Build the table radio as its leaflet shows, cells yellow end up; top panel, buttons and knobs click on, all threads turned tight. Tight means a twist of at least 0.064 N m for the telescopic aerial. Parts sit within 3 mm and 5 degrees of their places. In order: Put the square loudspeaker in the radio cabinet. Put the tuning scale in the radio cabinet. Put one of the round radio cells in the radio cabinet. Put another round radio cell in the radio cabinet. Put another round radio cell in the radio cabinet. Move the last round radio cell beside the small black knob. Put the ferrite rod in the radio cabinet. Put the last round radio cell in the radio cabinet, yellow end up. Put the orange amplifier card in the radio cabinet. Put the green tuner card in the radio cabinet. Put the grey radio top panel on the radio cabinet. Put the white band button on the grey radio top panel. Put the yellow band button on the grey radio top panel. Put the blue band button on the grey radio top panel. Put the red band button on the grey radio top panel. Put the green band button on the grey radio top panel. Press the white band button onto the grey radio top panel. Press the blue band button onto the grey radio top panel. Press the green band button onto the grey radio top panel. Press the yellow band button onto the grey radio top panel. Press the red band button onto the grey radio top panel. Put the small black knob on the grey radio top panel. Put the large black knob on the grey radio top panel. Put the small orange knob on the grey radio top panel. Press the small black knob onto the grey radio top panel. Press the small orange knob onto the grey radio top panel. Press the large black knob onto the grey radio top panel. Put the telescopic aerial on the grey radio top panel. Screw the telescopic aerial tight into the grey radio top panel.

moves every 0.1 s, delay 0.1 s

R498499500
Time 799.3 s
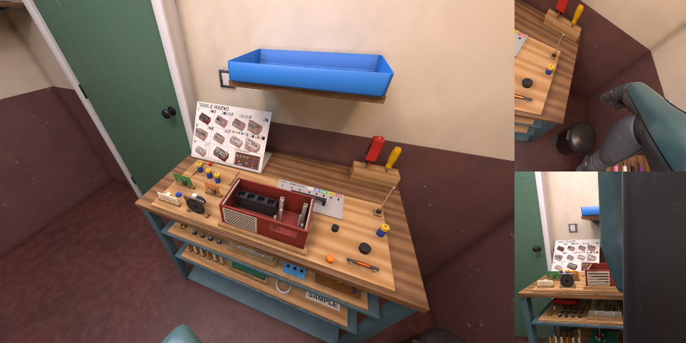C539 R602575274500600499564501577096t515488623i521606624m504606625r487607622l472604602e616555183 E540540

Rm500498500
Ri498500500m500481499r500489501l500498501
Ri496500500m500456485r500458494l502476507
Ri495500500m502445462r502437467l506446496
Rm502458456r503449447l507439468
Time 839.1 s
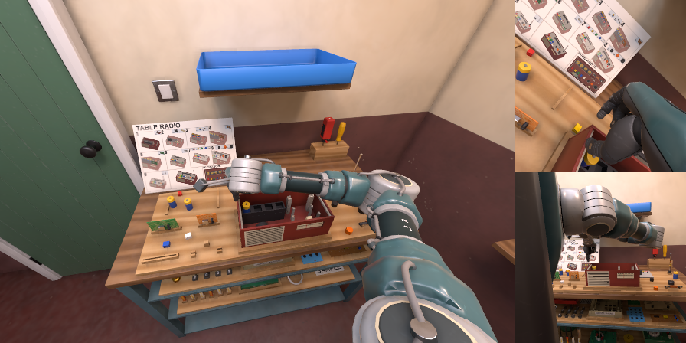C539 R475613361495599514468486594019t516523625i515571625m506544570r490541563l479539555e566580327 E469540

R443513514502485501500m500500502r500500502l500500502e461509511
R444515514502485501500m500500502
R444515514501486501500l500500502
R446518513501487501500r500500501
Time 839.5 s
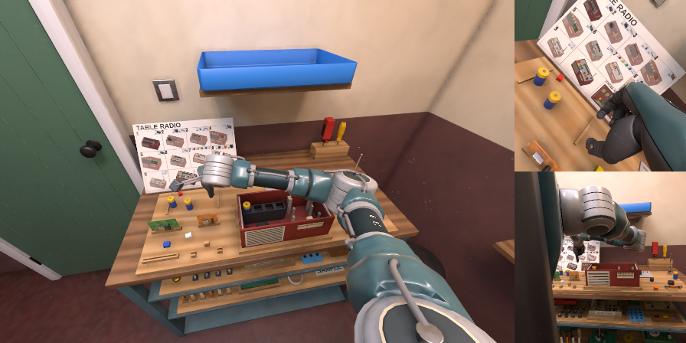C539 R452618367492599514449484585019t515523624i515571625m506543573r490540565l479539557e549583330 E469540

R451520512502489501500l500500502
R465524508502492501500
R480524504501495501500
R493518501
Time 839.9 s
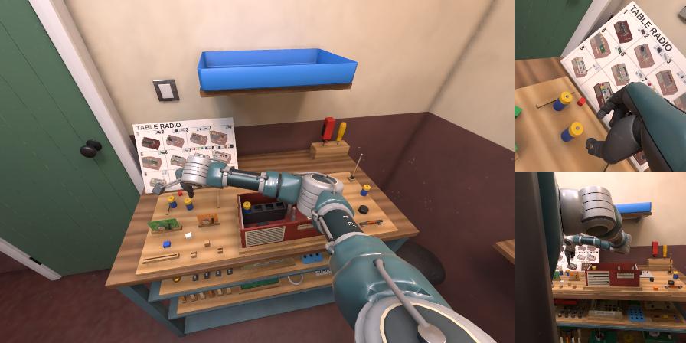C539 R435627372490599513438483577019t515523624i515571625m506543574r490540566l479539559e537587330 E469540

R498509500
hold
hold
hold
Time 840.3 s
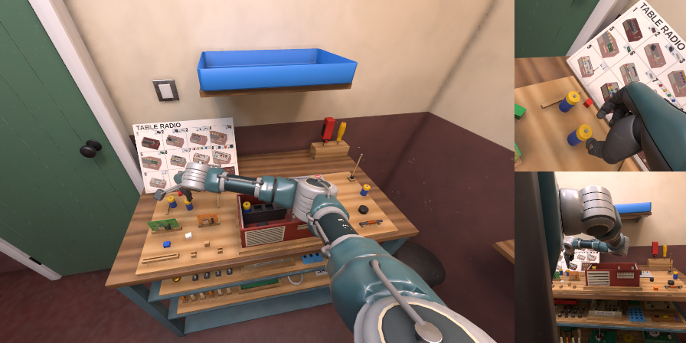C539 R433630372489598514437482576019t515523624i515571625m506543574r490540566l479539559e536589330 E469540

R499509499t500497500i500502500
R498517500e496505498
R497521501t500498500e495505498
R497518501500499500500
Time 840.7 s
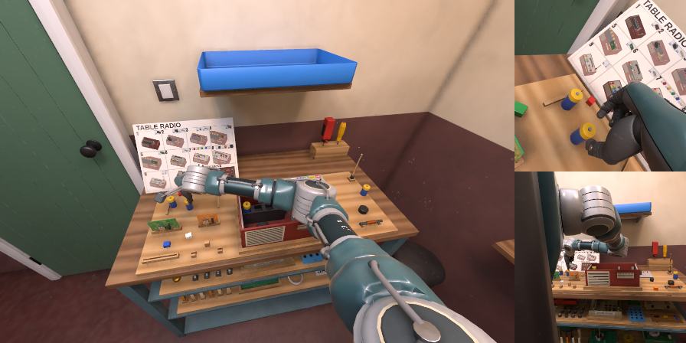C539 R433635373489598513438482576022t515521624i515572625m506543574r490540566l479539560e535590329 E469540

R498513500
R499507499
R500502499
hold
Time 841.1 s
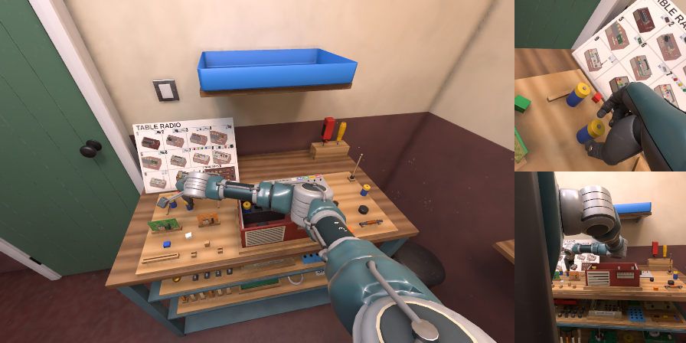C539 R432640373489598513437483576023t515520624i515573625m506544574r490540566l479539560e534592328 E469540

hold
hold
Rt500506500i499495500
hold
Rt500506500i500495500
